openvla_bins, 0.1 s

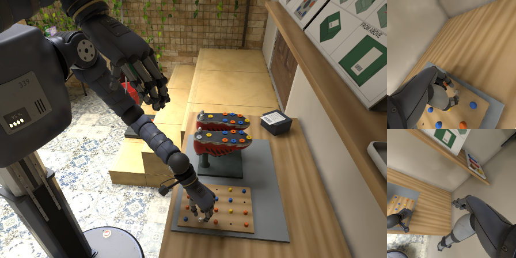R -106 -72 469, 0 79 61, 89 28 -35, 96, tips 15 -12 123, 21 106 124, 4 106 125, -13 107 122, -28 104 102. L 26 314 888, 0 79 61, -81 -36 46, 13, tips 15 -27 124, 15 -66 126, 7 -44 74, -10 -40 66, -22 -40 59. Base. Camera 843, 0 -79 -61

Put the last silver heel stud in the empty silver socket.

128 128 128 128 128 128 255 128 128 128 128 128 128 128 128 128 128 128 128 128 128 128 128 132 131 128 128 128 22 128 126 128 128 131 128 128 128 128 128 128 128 128 128 128 128 128 128
